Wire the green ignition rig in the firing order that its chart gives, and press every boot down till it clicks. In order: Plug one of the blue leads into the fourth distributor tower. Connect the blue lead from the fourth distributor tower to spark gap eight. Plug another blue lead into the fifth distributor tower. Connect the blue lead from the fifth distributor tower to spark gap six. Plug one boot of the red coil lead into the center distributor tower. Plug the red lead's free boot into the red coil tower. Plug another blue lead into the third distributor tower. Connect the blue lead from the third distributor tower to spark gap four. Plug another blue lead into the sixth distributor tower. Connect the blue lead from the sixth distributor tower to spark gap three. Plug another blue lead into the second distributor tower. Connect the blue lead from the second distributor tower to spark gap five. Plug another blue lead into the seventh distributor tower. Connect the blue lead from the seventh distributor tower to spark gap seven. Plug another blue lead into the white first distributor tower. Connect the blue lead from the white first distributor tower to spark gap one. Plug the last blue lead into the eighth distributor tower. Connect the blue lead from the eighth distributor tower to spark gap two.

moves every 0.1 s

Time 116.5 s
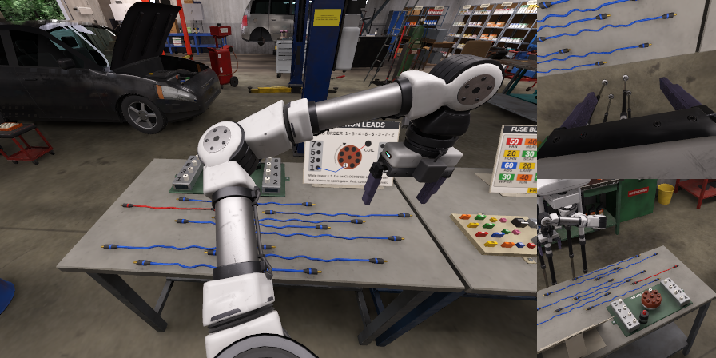C540 R569580324501600500600499502110e483552327 E498539

hold
E497509
E490529
E484549
E482553
E487538
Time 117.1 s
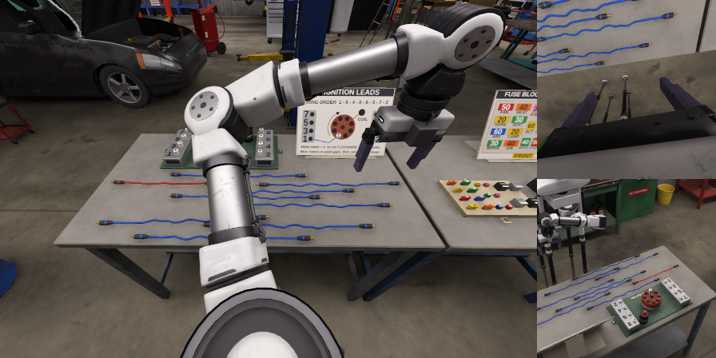C547 R565577327501600500600499506110e479549327 E496546

hold
hold
hold
hold
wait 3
B501503500
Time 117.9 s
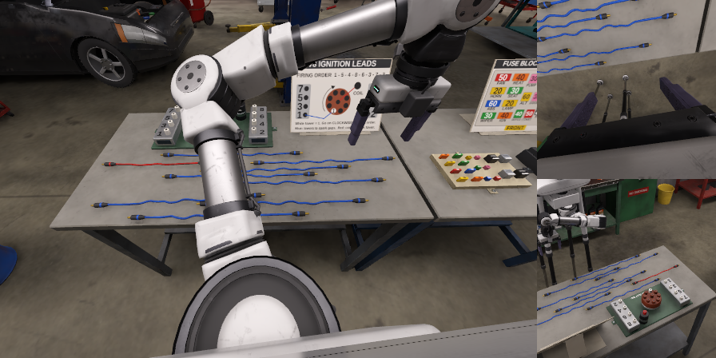C553 R562575330501600500600499510110e476547328 E494552

B502508499
B504513498
B505519497
B506523496
B507528495
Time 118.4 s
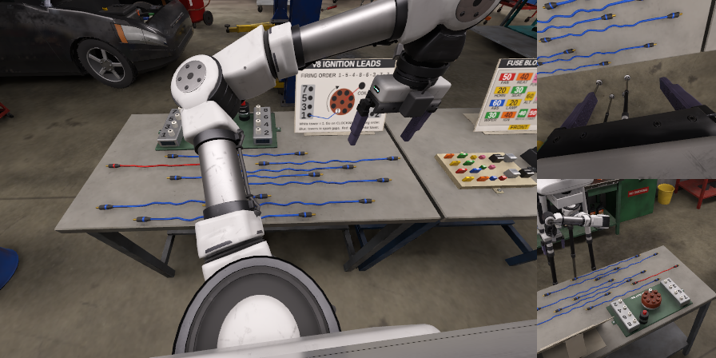C553 R562575330501600500600499510110e476547328 E494552

B509531495
B510535495
B510538494
B511540493
B512542493
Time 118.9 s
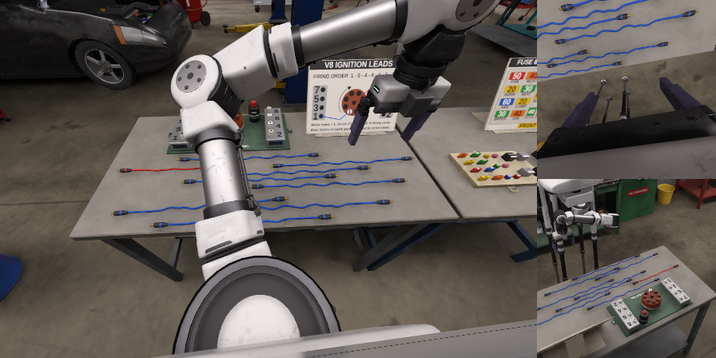C553 R562575331501600500600499510110e476547328 E494552

B512543493
B511543493
B511543493
B512542494
B511540494
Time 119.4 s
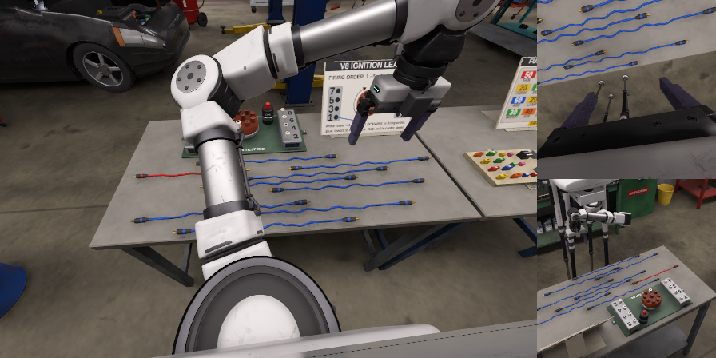C553 R562575331501600500600499510110e476547328 E494552

B511538494
B510535494
B509532495
B507528496
B506523496
